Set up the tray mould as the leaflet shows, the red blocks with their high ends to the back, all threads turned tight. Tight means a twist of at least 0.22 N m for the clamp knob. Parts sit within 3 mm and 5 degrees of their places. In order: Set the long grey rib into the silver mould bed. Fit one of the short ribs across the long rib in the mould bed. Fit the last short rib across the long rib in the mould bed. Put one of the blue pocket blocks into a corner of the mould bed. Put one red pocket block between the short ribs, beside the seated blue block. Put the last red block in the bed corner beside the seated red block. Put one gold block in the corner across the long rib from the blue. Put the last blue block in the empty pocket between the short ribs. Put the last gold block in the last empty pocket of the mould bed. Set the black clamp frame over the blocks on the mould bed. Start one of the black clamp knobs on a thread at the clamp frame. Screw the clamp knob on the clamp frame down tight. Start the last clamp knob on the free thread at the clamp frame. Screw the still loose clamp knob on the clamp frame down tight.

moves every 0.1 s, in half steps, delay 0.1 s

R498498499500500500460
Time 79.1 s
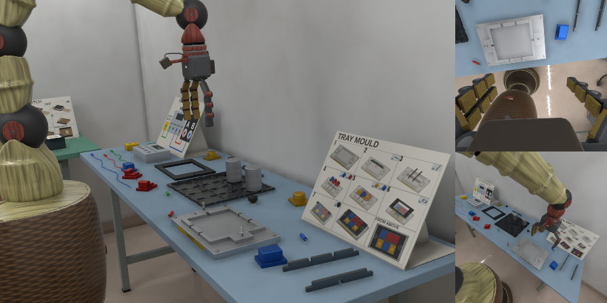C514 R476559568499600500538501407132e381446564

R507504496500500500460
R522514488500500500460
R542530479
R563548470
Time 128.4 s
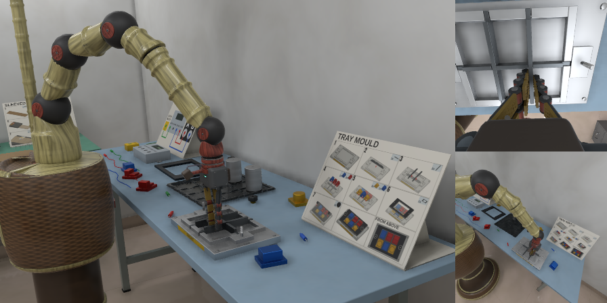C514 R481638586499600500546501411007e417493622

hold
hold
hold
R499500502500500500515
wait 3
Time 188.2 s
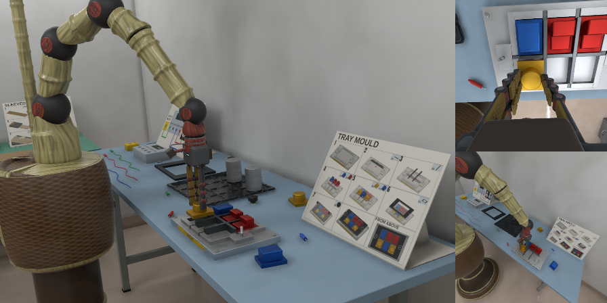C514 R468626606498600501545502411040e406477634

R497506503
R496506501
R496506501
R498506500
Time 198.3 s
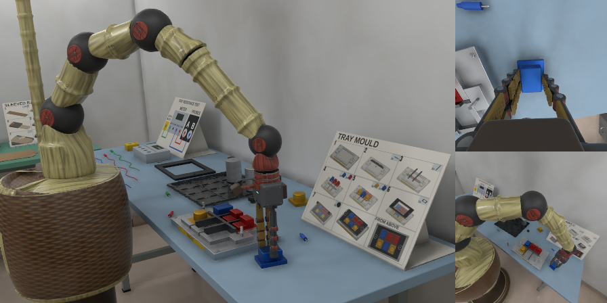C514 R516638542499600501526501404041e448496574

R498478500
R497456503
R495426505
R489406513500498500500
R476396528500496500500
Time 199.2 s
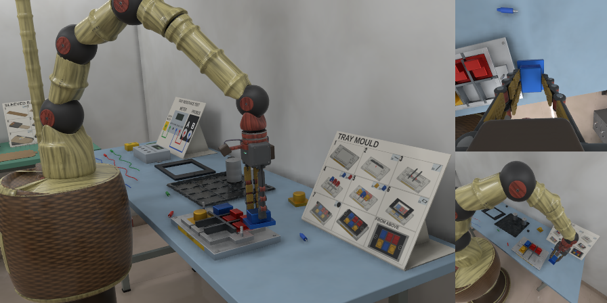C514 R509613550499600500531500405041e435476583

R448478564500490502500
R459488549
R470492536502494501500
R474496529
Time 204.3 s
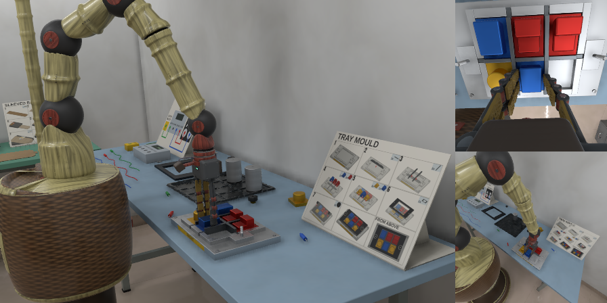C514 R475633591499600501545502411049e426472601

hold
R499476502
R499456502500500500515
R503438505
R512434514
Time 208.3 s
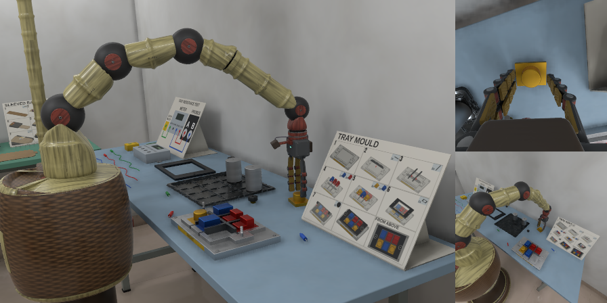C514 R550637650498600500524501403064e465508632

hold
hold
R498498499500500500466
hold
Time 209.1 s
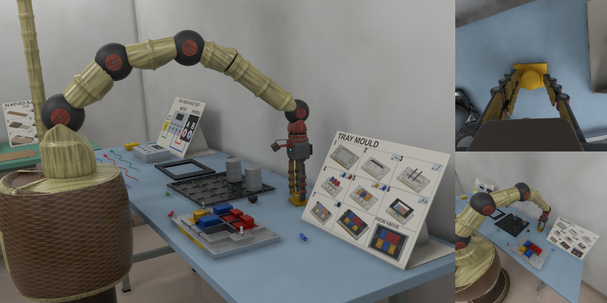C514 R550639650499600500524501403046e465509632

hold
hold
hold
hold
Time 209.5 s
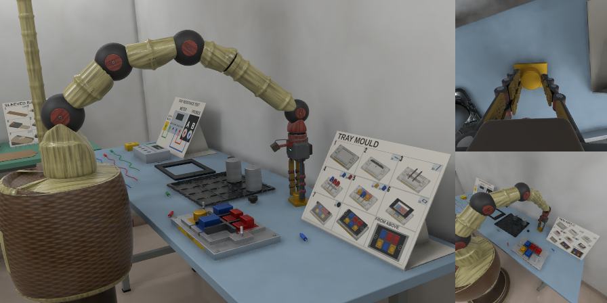C514 R550639650499600500524501403041e465509632

hold
hold
R498478499
R498456499
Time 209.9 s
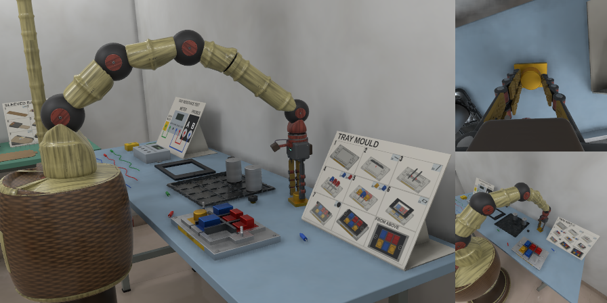C514 R550639650498600500524501403040e465509632

R497424495
R486404485500504500500
R467398467500514500500
R450404448500528500500
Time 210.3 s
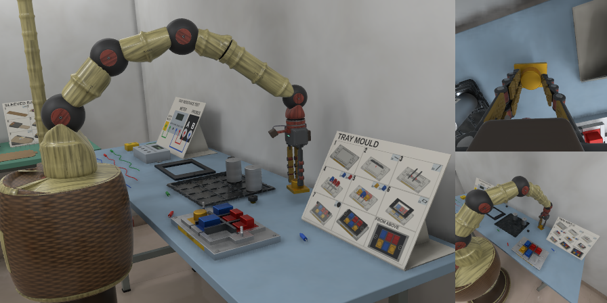C514 R549624648499600500522501402040e461500631

R433424428500542502500
R422444416499554502500
R414466408499560502500
R411480406499560502500
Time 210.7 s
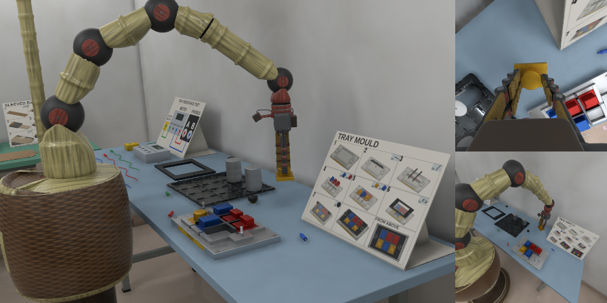C514 R535610633500600501490501401040e449483623

R411488404499560502500
R411494404499560502500
R409496405499560502500
R409496407499560502500
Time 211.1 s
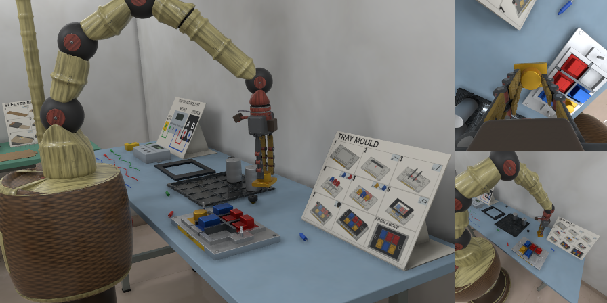C514 R517608613499600501449500414040e437473614

R409498407499560502500
R409502405499560502500
R409510407499550502500
R412518410498538500500
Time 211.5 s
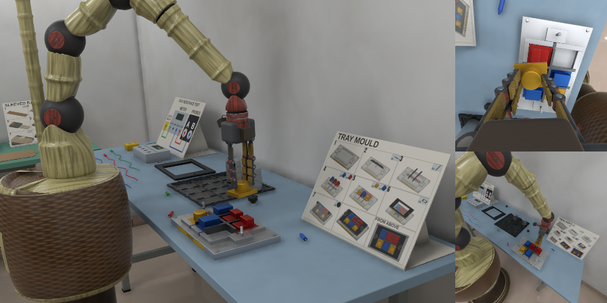C514 R499609594499600501418500443040e426466605

R421534421498522500500
R435544436498510500500
R457554459
R478554479
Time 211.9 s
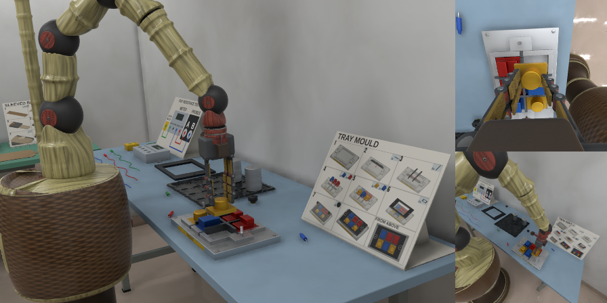C514 R484617578499600501411500455040e421466598

R490546494
R496528499
R496512501
R496500501500500500500
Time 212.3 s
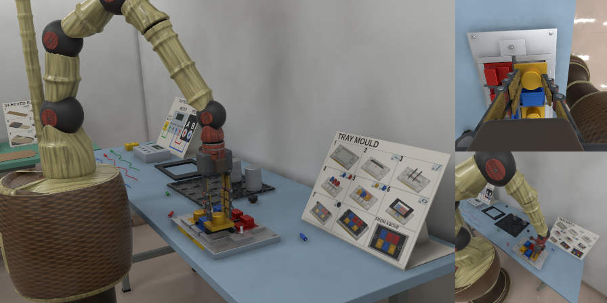C514 R483626577499600500411499455040e425470595

hold
hold
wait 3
R497494503
hold
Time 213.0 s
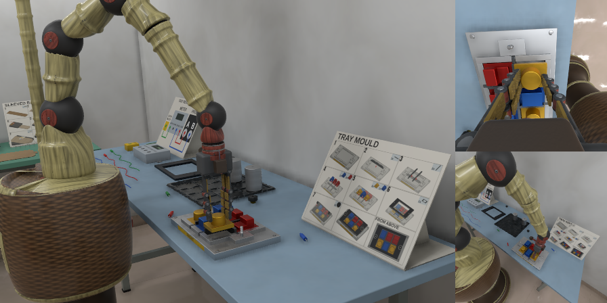C514 R483626577498600501411499455040e425471595

hold
R498496500
hold
R498496500
R498498500502500500500
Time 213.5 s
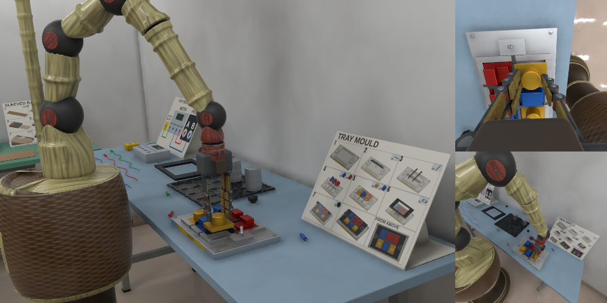C514 R483626577498600501411499455040e425471595

R498502500
R498504500502500500500
R498504500
R498506500
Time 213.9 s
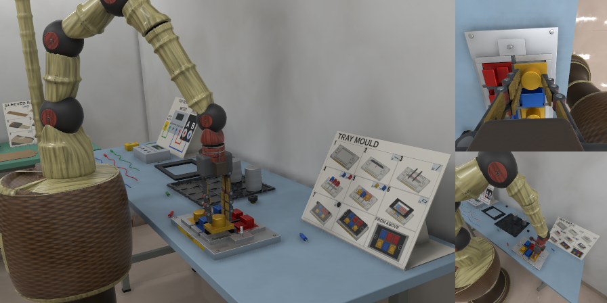C514 R483627577498600502411499455040e426471594

R498506500
R498506500500500498500
R498506500
R498506500
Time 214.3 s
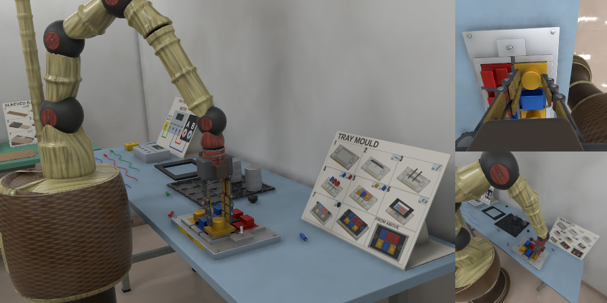C514 R483629577499600502411500455040e427473594

R498506500
R498506500
R498506500
R498504500
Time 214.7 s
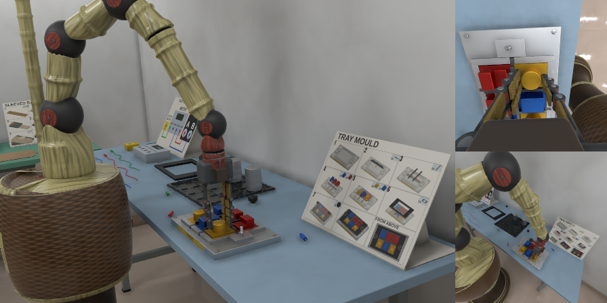C514 R483632577499600502411500455040e429474593

R498504500
R496506501
R496504501
R498496500
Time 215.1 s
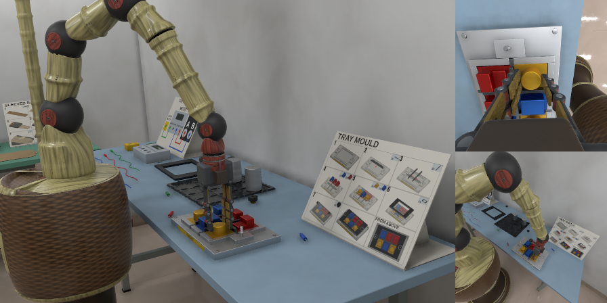C514 R483633577499600502411500455040e430475593

hold
hold
hold
hold
hold
R498496500500500500510
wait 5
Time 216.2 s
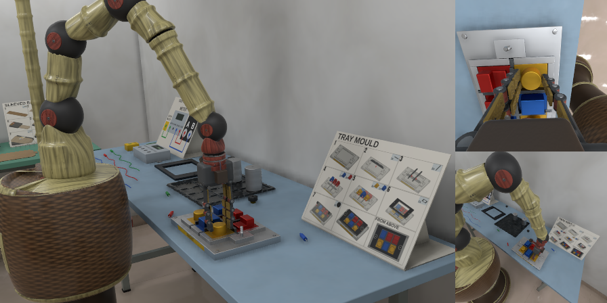C514 R483633576499600502411500455046e430475593

hold
hold
hold
R496478501
R497456503500500500523
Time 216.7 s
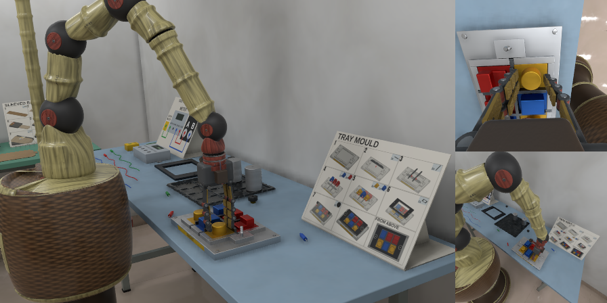C514 R483633577499600502411500455050e430475593

R496434509
R492430525
R487436557500498500500
R479448590500494500500
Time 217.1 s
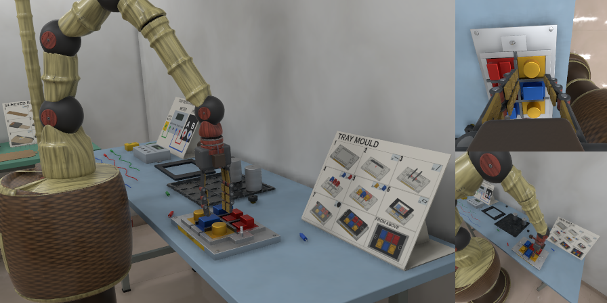C514 R482621580499600502411500455054e423468596

R471462616500490500500
R468474629500488502500
R467486634502484501500
R467494634502478501500
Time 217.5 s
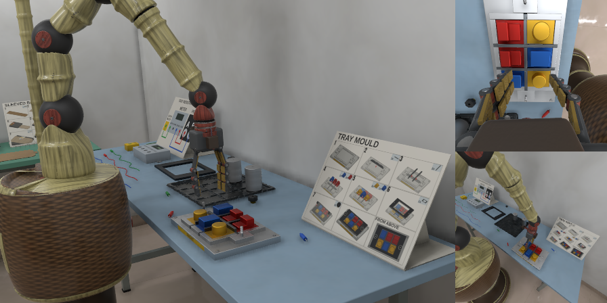C514 R476614604499600500414499448073e414461608

R465496634502474501500
R465496636504472501500
R467498636504470499500
R467498634504468499500
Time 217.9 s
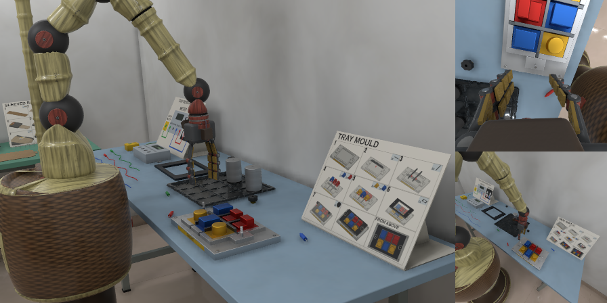C514 R470613631499600500425499433073e409459619

R467498634504468501500
R467496634504470501500
R467498634504470501500
R467498634504470501500
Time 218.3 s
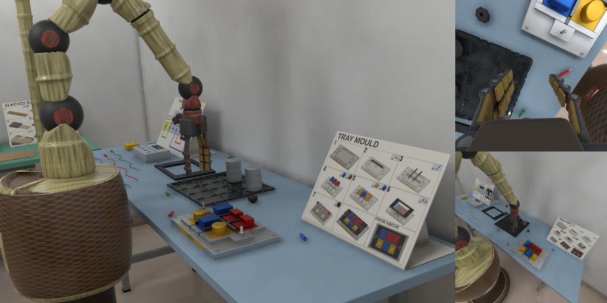C514 R463613659499600500442499418073e407460630

R467498634504468501500
R467496634504468501500
R467496634502470501500
R467496634502470501500
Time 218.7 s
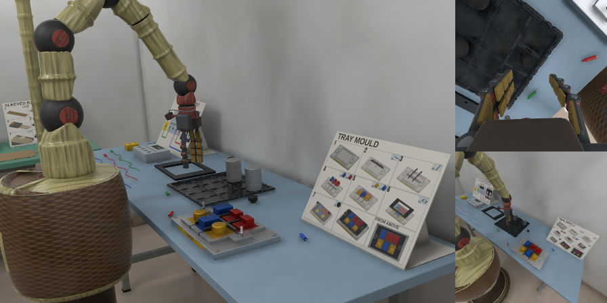C514 R456613686499600500462499408073e406462642

R467496634504468501500
R469496633504468501500
R468496631504470501500
R466496632504470501500
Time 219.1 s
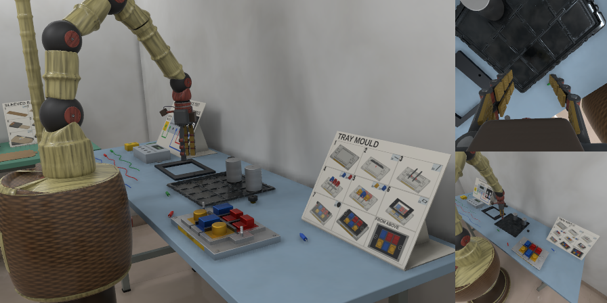C514 R449613714499600499483499401073e405466656

R467496634504470501500
R467496634502468500500
R469496633502468500500
R468496631502468501500
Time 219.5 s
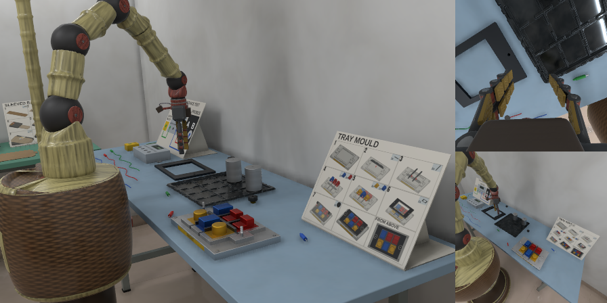C514 R443613742499600499505499400073e404472671

R468496631504470501500
R466496632504470499500
R466496632504472499500
R466498632502474500500
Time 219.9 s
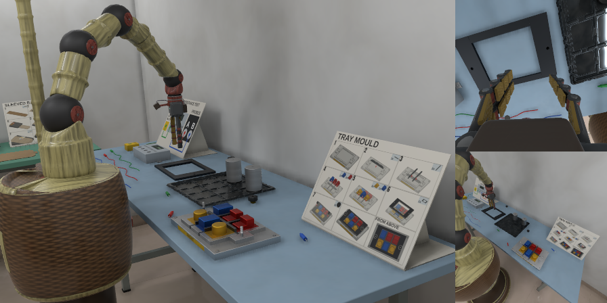C514 R436612769499600499526500404073e402482687

R468502631502478500500
R470508629504482499500
R469518619504486501500
R472526606504490501500
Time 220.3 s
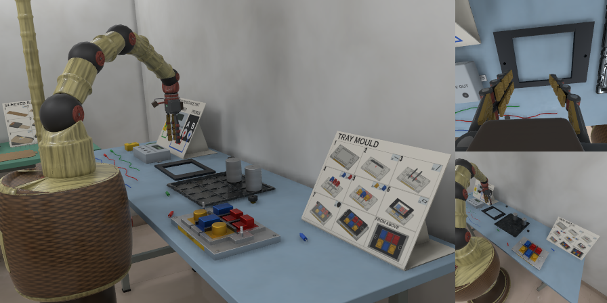C514 R429614797499600499540500409073e400499703

R479536581
R485542555
R492538527
R498528509
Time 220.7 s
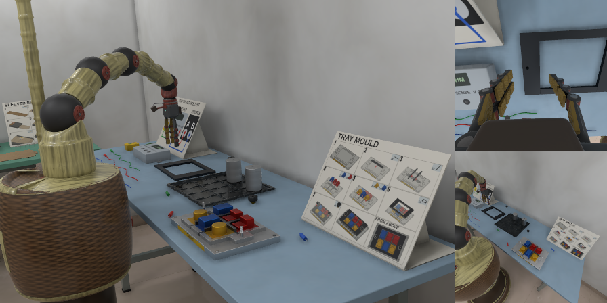C514 R425622813498600499543500410073e398519714

R500514498502500500500
hold
hold
hold
hold
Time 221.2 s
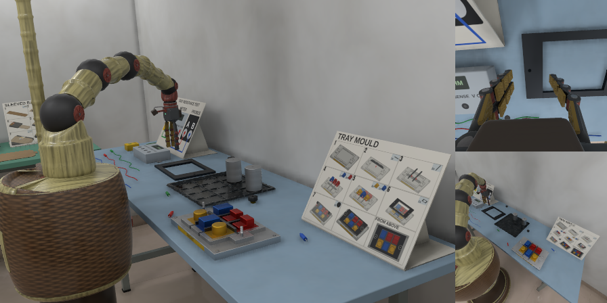C514 R425625813499600500543501410073e398523716

R499496494
R498496492
hold
hold
hold
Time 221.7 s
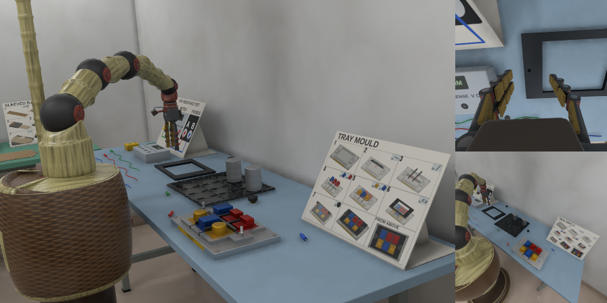C514 R425625813499600500543501410073e398522716

R498512492
R500530490
R500548490
R501554494
R498558492
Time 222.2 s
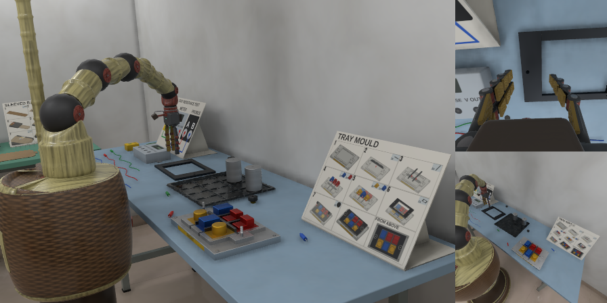C514 R425631812498600500543501410073e399525716

R497552495502498500500
R497536497
R497524495
R499508496
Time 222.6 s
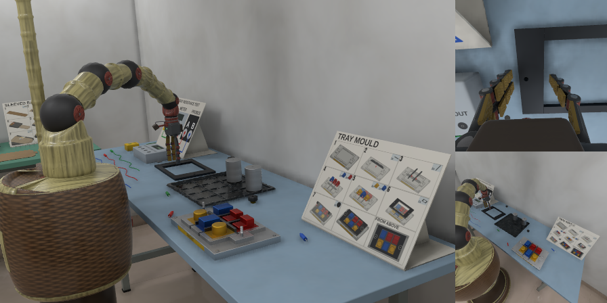C514 R425643812498600500544501410073e399531717

R499500496500500500500
hold
R499496496500500500460
R499496494500500500460
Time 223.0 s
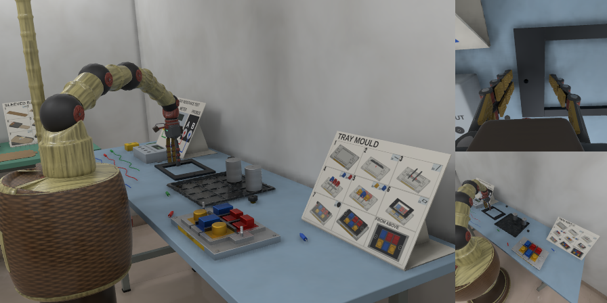C514 R425645812498600500544501410073e399533718

R499496496500500500460
hold
R497496497500500500460
R497496497502500500460
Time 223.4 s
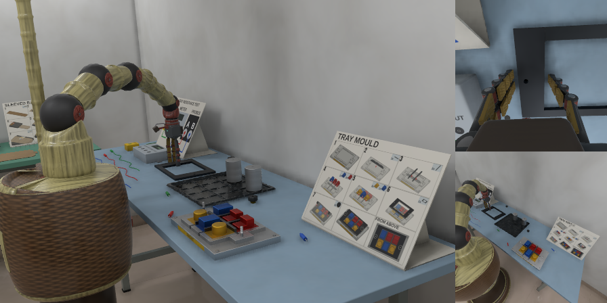C514 R425645812498600500544501410065e399533718

R497496497502500500460
R497498497500500500490
R499498496500500500490
R499498496500500500490
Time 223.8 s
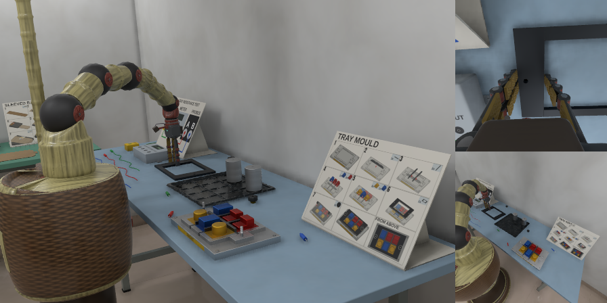C514 R425645812499600500544501410051e399533718

hold
hold
hold
hold
R497480495507498504500
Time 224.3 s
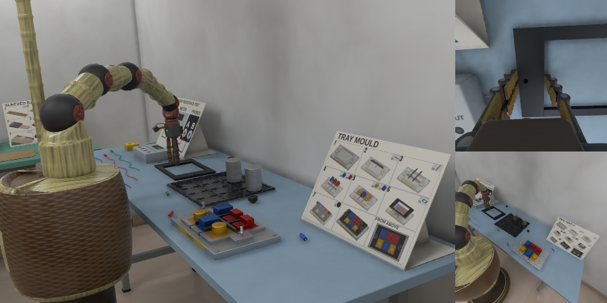C514 R425645812499600500544501410051e399533718

R494458491514498507500
R486430485526492512500
R477410475533488517500
R471402466536482520500
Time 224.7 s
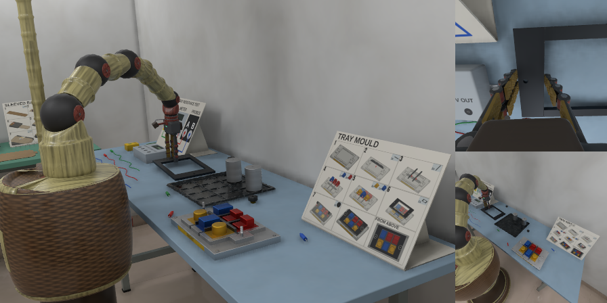C514 R423636810492599512547514413051e400521713

R466404461534480521500
R464410461530478521500
R466414461526476522500
R469416458527476524500
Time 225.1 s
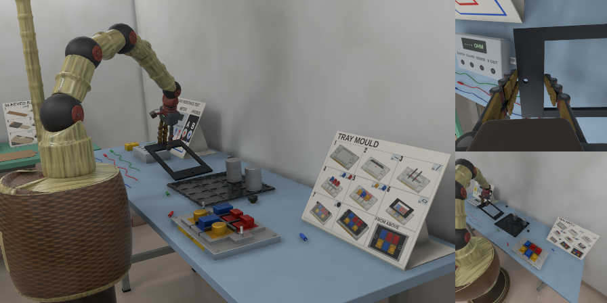C514 R417619802474590534555543428051e401498698

R473414457525476527500
R477416458526476529500
R485420463524478529500
R492430469523482525500
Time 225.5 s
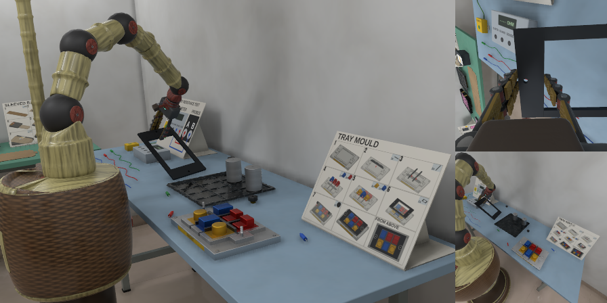C514 R412603795452575546554567449051e405490687

R498438476520488524500
R505438480518494522500
R514432480516498523500
R523416478514498517500
